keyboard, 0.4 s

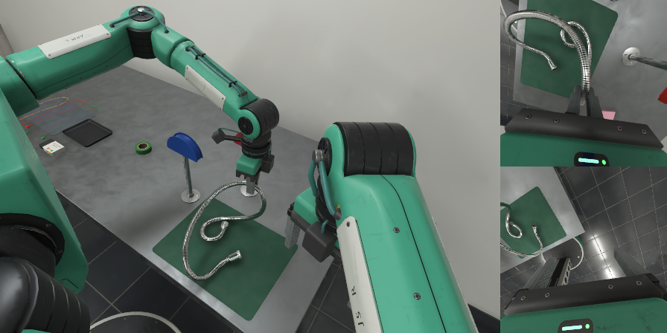R 120 391 225, 0 100 0, 64 0 -77, 110. L 27 548 541, -2 100 0, 40 1 92, 11. Camera 1590, 3 66 75, 100 -4 0

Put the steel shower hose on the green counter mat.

L> d34 f35 s31 e32 x11
